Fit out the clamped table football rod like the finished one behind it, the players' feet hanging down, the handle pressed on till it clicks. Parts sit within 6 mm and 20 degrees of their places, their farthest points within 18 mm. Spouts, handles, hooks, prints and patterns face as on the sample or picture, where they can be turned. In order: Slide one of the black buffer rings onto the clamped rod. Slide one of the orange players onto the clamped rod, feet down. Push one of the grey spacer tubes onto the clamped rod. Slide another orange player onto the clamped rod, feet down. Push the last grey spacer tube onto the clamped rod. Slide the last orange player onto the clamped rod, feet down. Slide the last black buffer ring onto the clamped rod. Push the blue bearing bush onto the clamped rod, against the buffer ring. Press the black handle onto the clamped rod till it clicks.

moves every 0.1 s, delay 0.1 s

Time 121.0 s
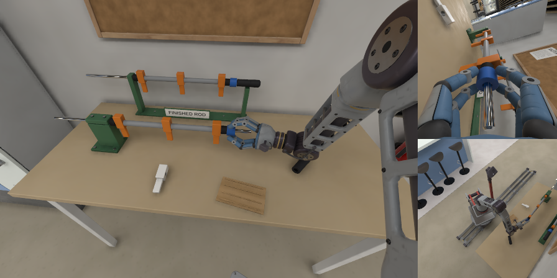C544 R521607372407506537504404526032t519476646i518524646m482523646r482476646e570518310 E530544

R502500500
R504500499t500499500i500501500m500501500r500499500
R514500498t500495500i500505500m500505500r500495500
R526500497
R541500496499500498500
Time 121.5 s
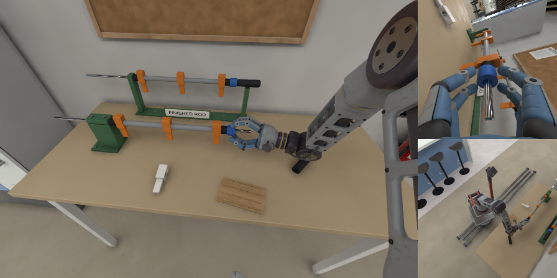C544 R525607372407506536504404526040t519472646i518528646m482528646r482472646e572518310 E530544

R550501494498500496500
R551502492496502491500
R545505491494503486500
R538505491492504482500
R534507491491504481500
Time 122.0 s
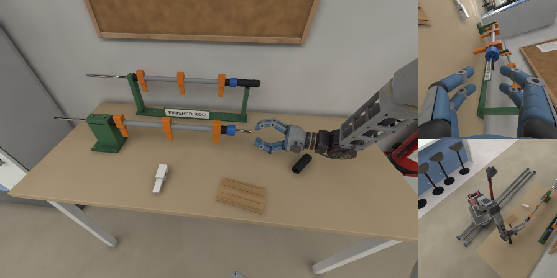C544 R548609368410521538491406532045t519469646i518530646m482530646r482470646e585514303 E530544

R531505491491504481500
R531505492491504481500
R530505492491504481500
R529506491491504481500
R528506491492504481500
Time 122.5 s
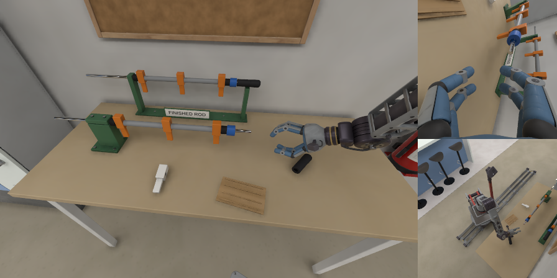C544 R564613364425554538466419547045t519469646i518530646m482530646r482470646e586503292 E530544

R528506492492504480500
R529506492491504480500
R529506492491504481500
R530507491491504481500
R531509491491504481500
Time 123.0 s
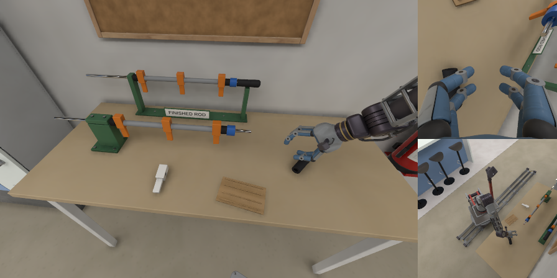C544 R579617360450580533446441560045t519469646i518530646m482530646r482470646e583495285 E530544

R532509491491504481500
R532510492492504483500
R525510494494503486500
R516510496496502490500
R507507498
